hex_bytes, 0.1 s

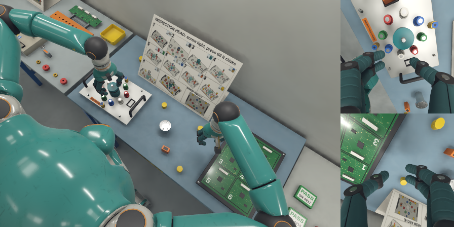R 170 775 258, 1 100 0, -100 1 1, 30, tips 0 -24 145, 12 23 147, -12 23 147. L -230 775 488, -2 100 0, 84 2 54, 45, tips 0 32 145, 12 -30 146, -12 -31 147. Base. Camera 897, 2 90 43, 100 -2 0

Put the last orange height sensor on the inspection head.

800800800800800800C358008008008008008008008008006A98707FE80280294EA39800800800800800800800800800800800800
